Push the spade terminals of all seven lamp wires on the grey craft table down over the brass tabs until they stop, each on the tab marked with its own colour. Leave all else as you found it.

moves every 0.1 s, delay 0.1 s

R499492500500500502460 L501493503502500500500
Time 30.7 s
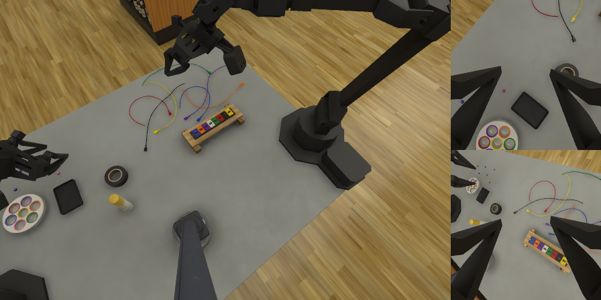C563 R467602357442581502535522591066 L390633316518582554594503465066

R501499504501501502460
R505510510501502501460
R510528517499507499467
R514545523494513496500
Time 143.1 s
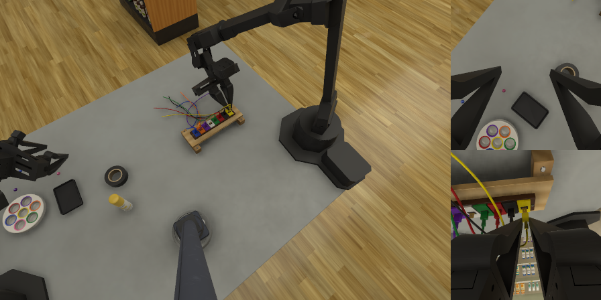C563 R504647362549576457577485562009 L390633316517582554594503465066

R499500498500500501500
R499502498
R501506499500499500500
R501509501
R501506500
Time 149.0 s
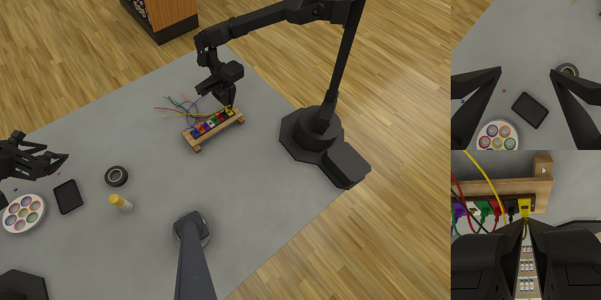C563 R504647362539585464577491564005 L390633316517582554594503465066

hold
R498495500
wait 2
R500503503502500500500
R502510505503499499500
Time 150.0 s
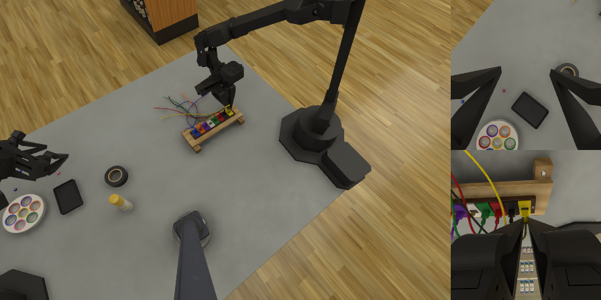C563 R504648363539585465577491564005 L390633316517582554594503465066

R513523499
R497496501500500502500
hold
hold
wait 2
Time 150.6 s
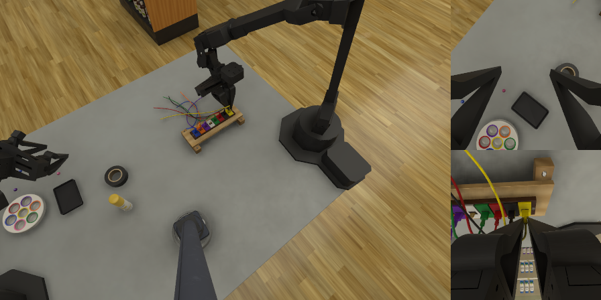C563 R504648362539585465577491564005 L390633316517582554594503465066

R498496501501500502495
R498495501
hold
R498494501
R497492500
R496490500501500503500
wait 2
R496489500501501503522
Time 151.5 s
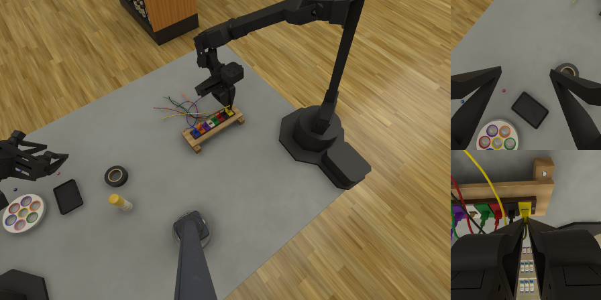C563 R504648362539585465577491564003 L390633316517582554594503465066

hold
hold
hold
hold
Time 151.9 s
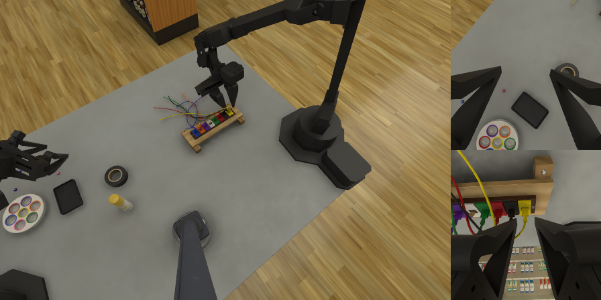C563 R504648362539585465577491563025 L390633316517582554594503465066

hold
R494490500
R491480505501501504500
R487467510502502505500
R483449514507501509500
R481435517512501513500
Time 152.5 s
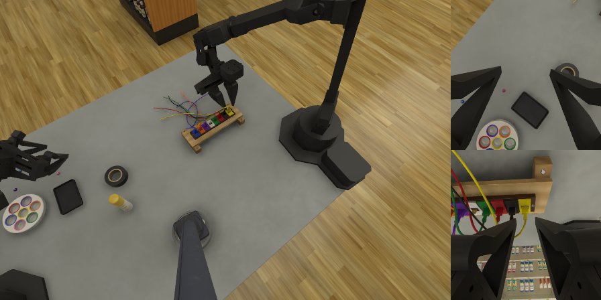C563 R503645363539585465577491564025 L390633316517582554594503465066

R481426517517501515500
R482423516518501516500
R486430514515501514500
R490441512511502511500
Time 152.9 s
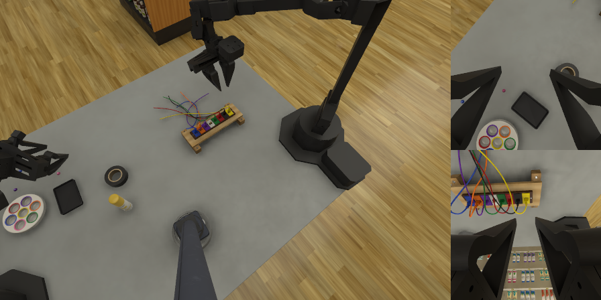C563 R498625369527594478579491561025 L390633316517582554594503465066

R494458509
hold
hold
hold
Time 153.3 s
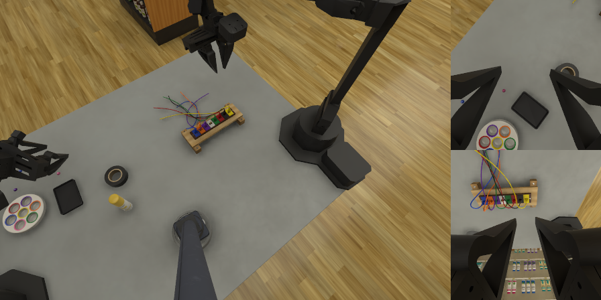C563 R496615371523596484580491560025 L390633316517582554594503465066

hold
hold
R499489502
hold
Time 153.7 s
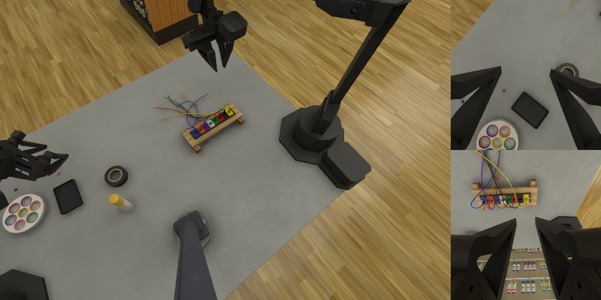C563 R496615371523596484580491560025 L390633316517582554594503465066

hold
hold
hold
hold
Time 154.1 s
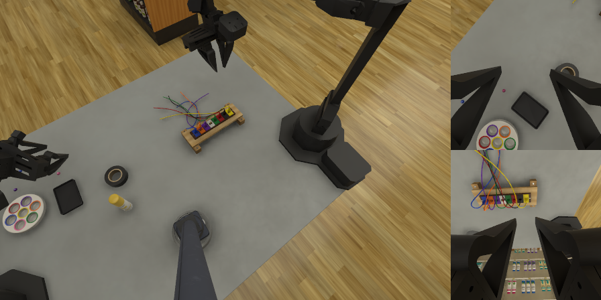C563 R496615371523596484580491560025 L390633316517582554594503465066

done
